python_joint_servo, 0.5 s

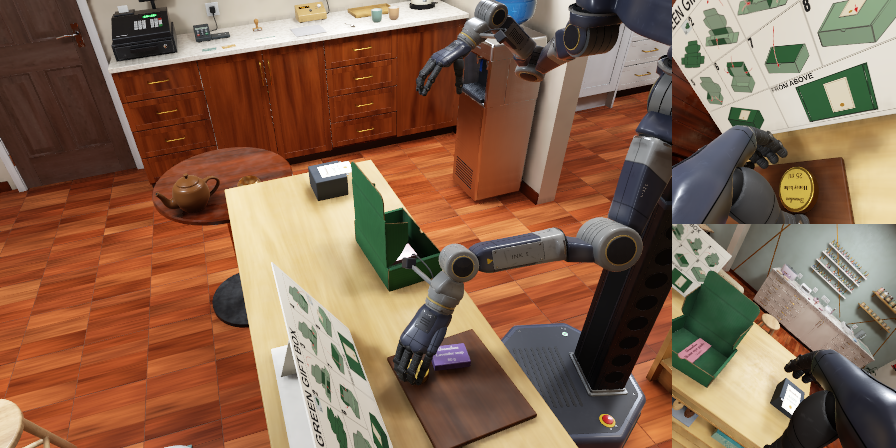R joints 78 60 -59 122 68 -83 7, 440 -270 372, 16 6 -98, 93 34 17, 96, tips 15 -12 123, 21 106 124, 4 106 125, -12 107 122, -28 104 102. L joints 36 37 -38 55 -5 -58 48, 599 412 56, 0 0 -100, -70 -71 0, 71, tips 15 -4 125, 21 -90 125, 4 -90 125, -12 -90 122, -28 -92 108. Torso joints 760. Base. Camera 709 1067 914, 4 -80 -60, -100 0 -7
right.servo_j([1.370, 1.050, -1.035, 2.121, 1.194, -1.447, 0.127])
right.gripper.move(0.096)
right.move_thumb(0.015, -0.012, 0.123)
right.move_index(0.021, 0.106, 0.124)
right.move_middle(0.004, 0.106, 0.125)
right.move_ring(-0.012, 0.107, 0.122)
right.move_little(-0.028, 0.104, 0.102)
left.servo_j([0.632, 0.642, -0.667, 0.951, -0.086, -1.016, 0.846])
left.gripper.move(0.071)
left.move_thumb(0.015, -0.004, 0.125)
left.move_index(0.021, -0.090, 0.125)
left.move_middle(0.004, -0.090, 0.125)
left.move_ring(-0.012, -0.090, 0.122)
left.move_little(-0.028, -0.092, 0.108)
torso.move(0.760)
base.move(0.000, 0.000, 0.000)

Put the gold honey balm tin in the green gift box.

right.move_middle(0.004, 0.107, 0.125)
right.move_ring(-0.012, 0.107, 0.121)
right.move_little(-0.028, 0.104, 0.103)
left.servo_j([0.605, 0.639, -0.664, 0.843, -0.110, -0.916, 0.889])
left.move_thumb(0.015, -0.003, 0.125)
